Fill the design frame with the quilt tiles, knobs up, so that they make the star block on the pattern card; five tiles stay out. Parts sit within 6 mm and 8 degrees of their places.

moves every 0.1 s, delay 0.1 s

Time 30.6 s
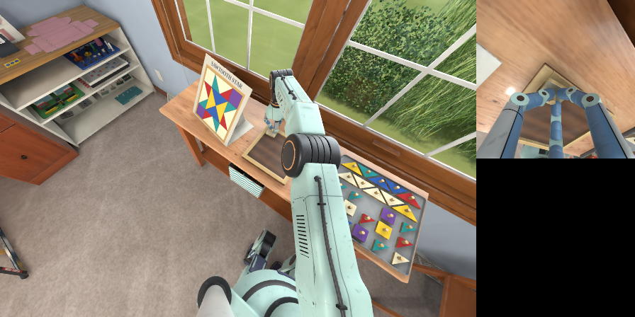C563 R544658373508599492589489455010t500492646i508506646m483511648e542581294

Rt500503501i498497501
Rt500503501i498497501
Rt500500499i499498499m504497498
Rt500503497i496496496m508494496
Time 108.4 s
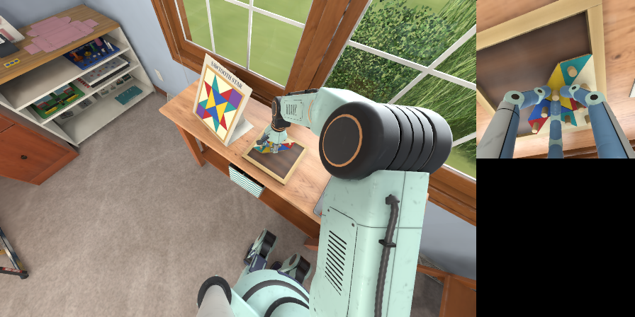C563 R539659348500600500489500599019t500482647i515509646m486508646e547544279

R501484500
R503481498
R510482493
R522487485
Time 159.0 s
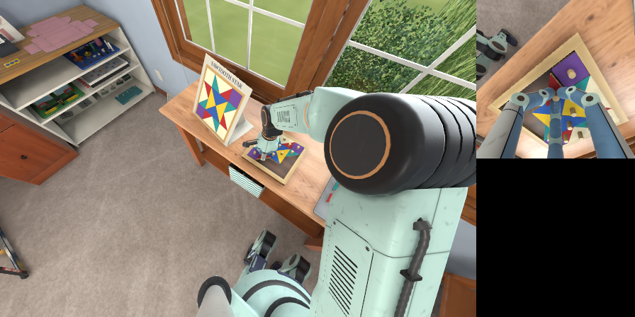C563 R529656335500600500525500597007t500489646i510506646m489506646e543535273

R500505500
R500505501
R499505502
R499504502
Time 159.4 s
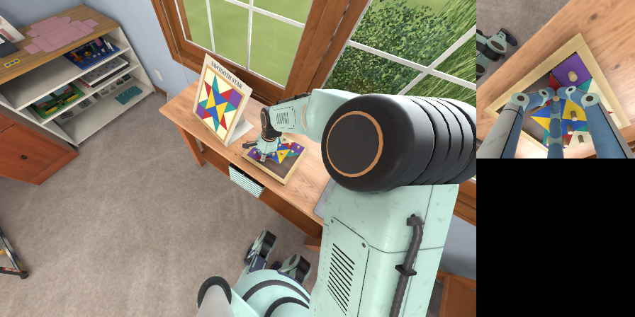C563 R529659335500600500525500597007t500489646i510506646m489506646e543536274

R499503501t500505497i493496496m507497496
R500502501t500502499i498499499m503499499
Rt500499500i501501500m499500500
R500501500t500497500i503502500m497501500
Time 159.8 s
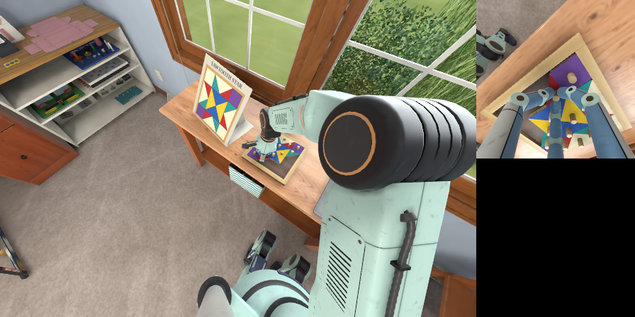C563 R529659336500600500525500597009t500488647i511506647m488507647e543537275

Rt500495500i504502500m496502500
Rt500493500i505503500m495503500
Rt500495500m497502500
Rt500498500i502501500m499501500
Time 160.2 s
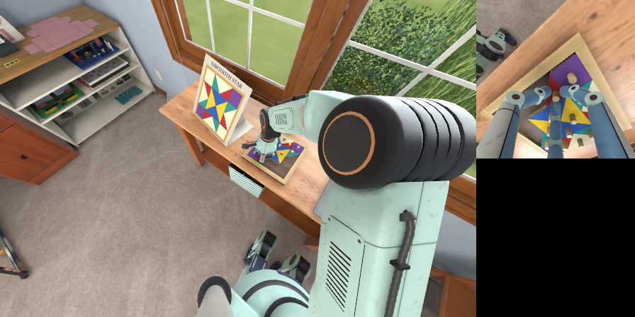C563 R529660336500600500525500597021t500482646i515509646m484509646e543537275

hold
hold
R500492500
R501485500
R503481499
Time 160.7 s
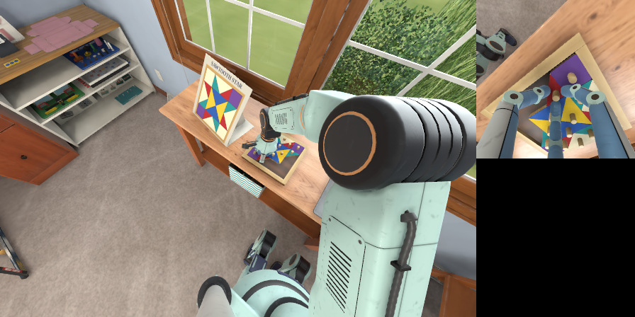C563 R529657336500600500525500597021t500482646i516509646m484509646e543535273

R507481497500501500500
R521485493500504500500
R536491487499507500500
R549496482499509500500
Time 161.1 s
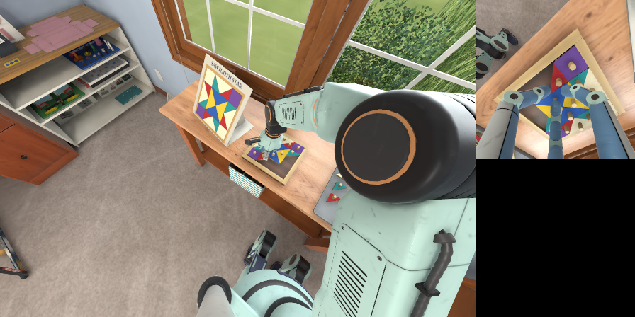C563 R536650333500600500528500596021t500482646i516509646m484509646e548530269

R558498479500511500500
R562499478500512499500
R562500478499512499500
R562500477499512500500
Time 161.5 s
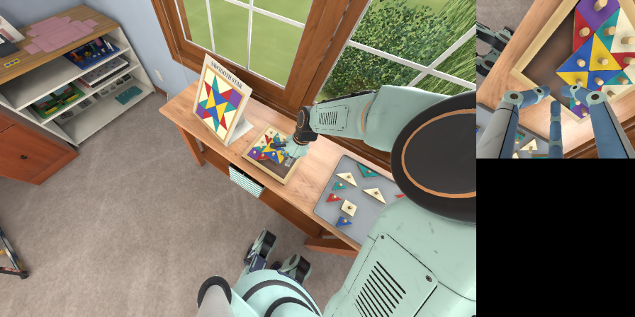C563 R561649325500600500544500590021t500482646i516509646m484509646e559526263

R563500477500512500500
R563500477500513499500
R562500477499513499500
R563500478499512499500
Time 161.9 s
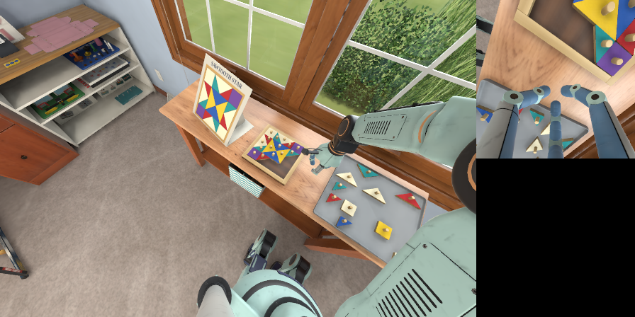C563 R589650315499600500561500580021t500482646i516509646m484509646e571525257

R563500478500512499500
R562500477500512499500
R562500477500512499500
R562501478499512499500
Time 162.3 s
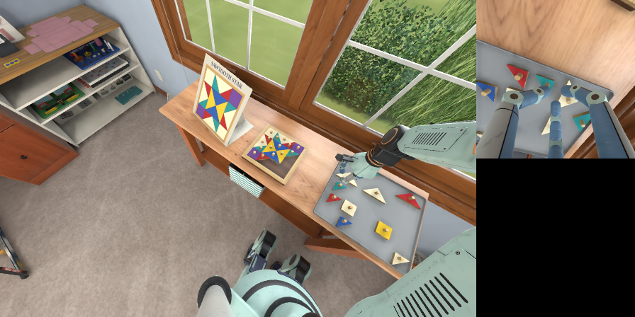C563 R617649305499600500574500567021t500482646i516509646m484509646e582528253

R560502479499512499500
R552505481500510499500
R544508484500508499500
R530512489500506499500
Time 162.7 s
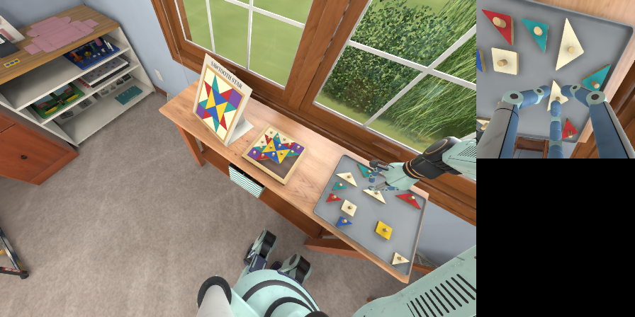C563 R641651297499600500584501554021t500482646i516509646m484509646e594535251

R517514494
R507511498500501499500
R501507500
R499504500
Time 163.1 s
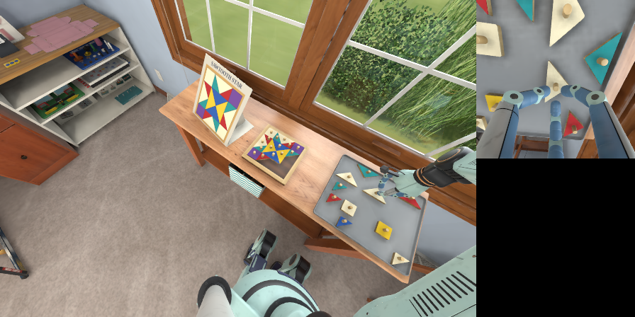C563 R648656294500600500586500550021t500482646i516509646m484509646e597539252

R500502500
hold
hold
hold
R500505500
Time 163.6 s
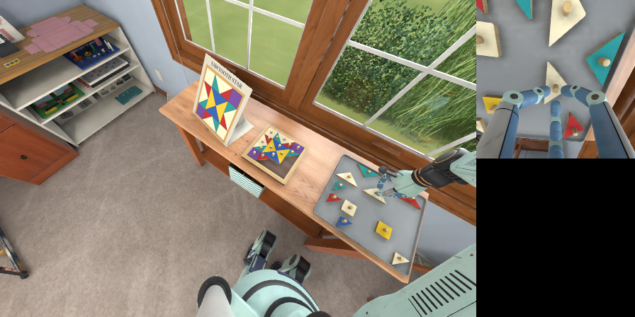C563 R648657294500600500586500550021t500482646i516509646m484509646e597539252

R500510500
R500511501t500503499i496497498m504498498
R499509500t500504500i496498500m504498500
R499506500t500504500
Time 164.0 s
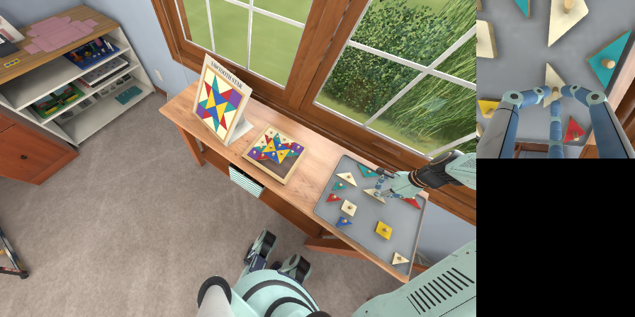C563 R648661295500600500586500550018t500483646i514508646m486508646e598541253

R500503500t500504501i497499501m502499501
Rt500504500i496498500m503498500
Rt500505500i496497500m504498500
Rt500501500i500499500m504497500
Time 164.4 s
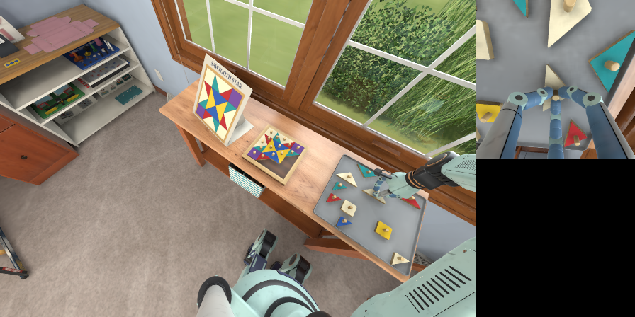C563 R648662295500600500586500550010t500488647i511506647m488507647e599542253

Rt500503499i496498498m503498498
R500499500t500506496i492495495m507496495
R500491500i492496496m506497496
R500481500t500505497i493496496
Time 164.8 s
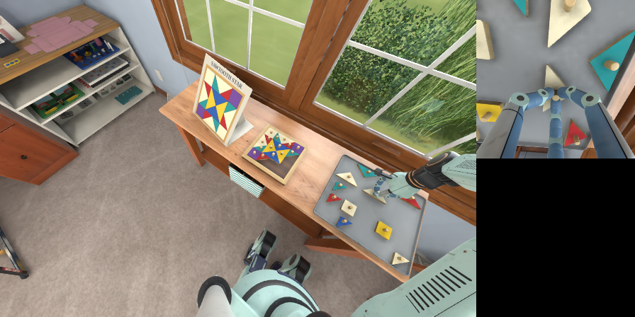C563 R648660295500600500586500550008t500489646i510506646m489506646e598541253

R497474501500499500500
R493473503500496500500m506496497
R480480509499490500500
R466488515499483501500
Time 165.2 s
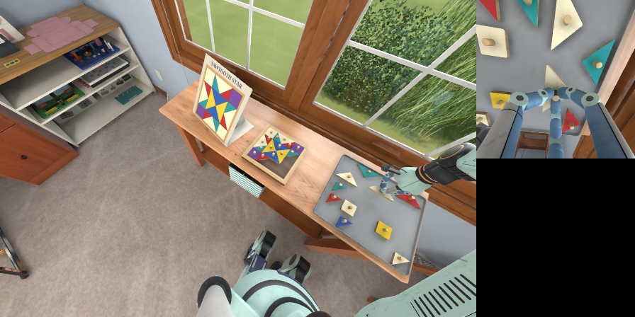C563 R644650296501600500582500557008t500489646i510506646m489506646e593534251

R454494521500476501500m507496496
R446498525500471500500i493496496
R441500526500469500500t500506498
R440500526500469501500t500506497i492496496m508496496
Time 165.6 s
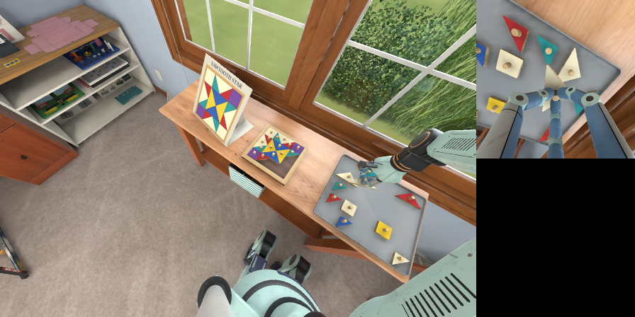C563 R621648306501600500552500585008t500488646i510506646m489506646e582528254

R441499526500469501500t500507497
R440500527500469501500i491495495m509495495
R441500526500469501500
R441500526500469501500
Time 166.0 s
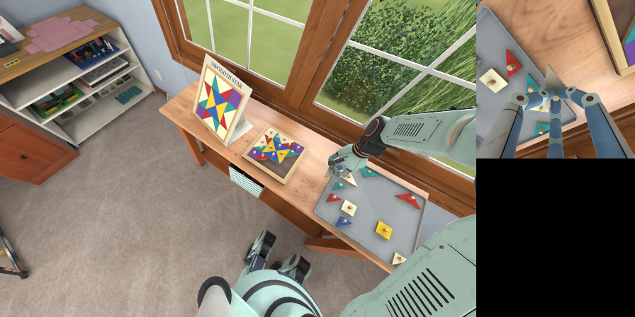C563 R594648317501600500507500600008t500489646i510506646m489506646e571527259

R442500525500470501500
R443501525500471501500
R450505522500474501500
R459509518500479501500
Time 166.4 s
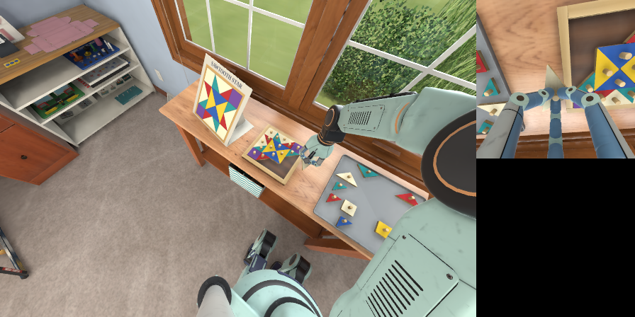C563 R570649328501600500464501593008t500489646i510506646m489506646e561528264

R471513513500485501500
R484515508501491501500
R494512503
R499507500
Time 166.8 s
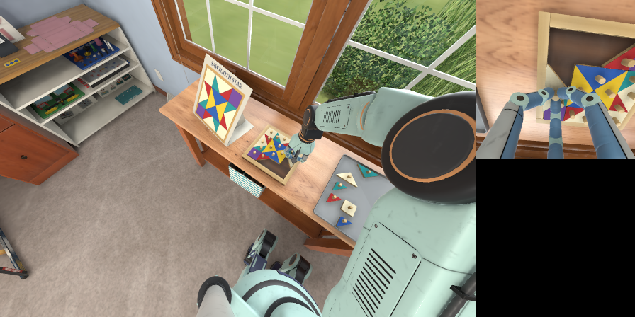C563 R561655331500600500450500587008t500489646i510506646m489506646e558532269

R500504499500500500500
R500502500
hold
hold
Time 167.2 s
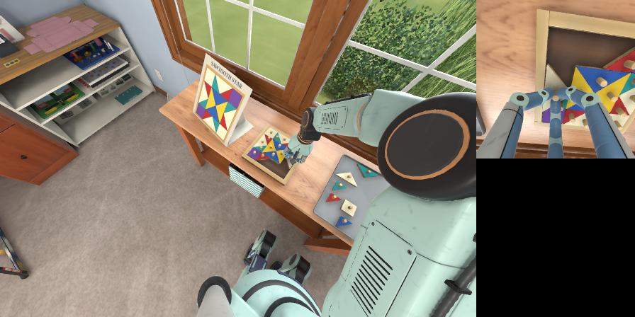C563 R561656332500600500450500586008t500489646i510506646m489506646e558533270

hold
R500501499500499500500
R500503499500498500500
R500505500
R500505500
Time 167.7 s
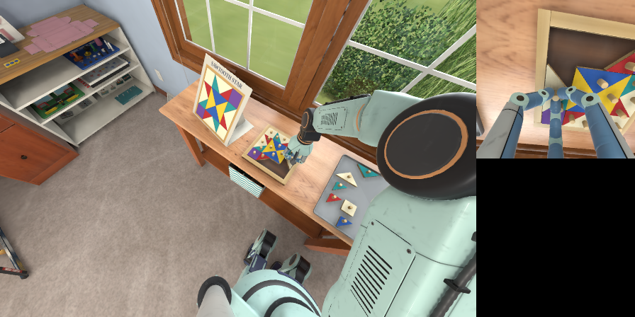C563 R561657331500600500448500586008t500489646i510506646m489506646e558533270

R500504500
R501504500
R501504501
R500503501t500505497i493496496m507496496
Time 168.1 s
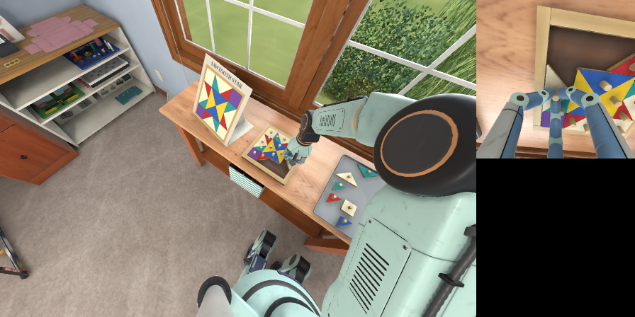C563 R561659331500600500448500586008t500489646i510506646m489506646e558535271

R500502500t500502499i498499499m502499499
R500502500t500499500i501501500m499501500
Rt500497500i503502500m497502500
Rt500495500i504502500m496502500
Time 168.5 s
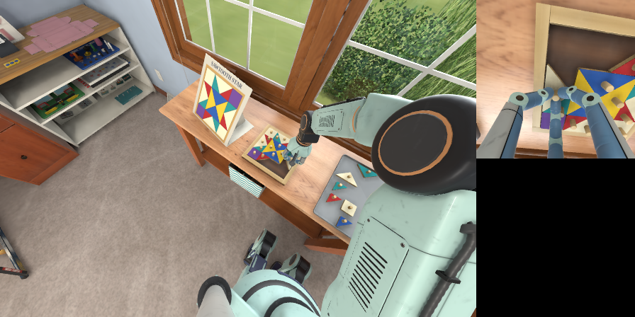C563 R561660332500600500448500586011t500487646i511507646m488507646e558535271

Rt500494500i505503500m495503500
Ri503502500m497501500
Rt500498500i502501500
hold
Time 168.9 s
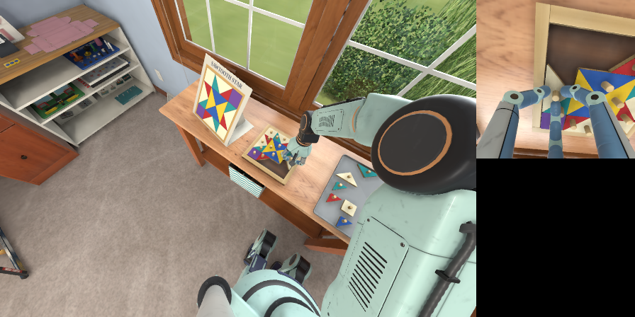C563 R561660332500600500448500586021t500481646i516509646m484509646e558535271

hold
R500493500
R501485500
R503481499
R507481497500501500500
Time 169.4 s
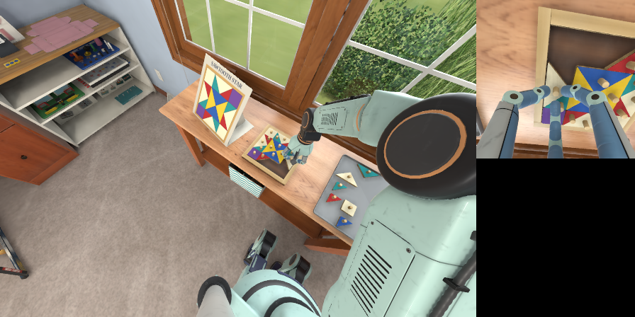C563 R562654331500600500448500586021t500481646i516509646m484509646e558532269

R520486494500504500500
R535490489500507500500
R549495485499509500500
R558498482500511500500
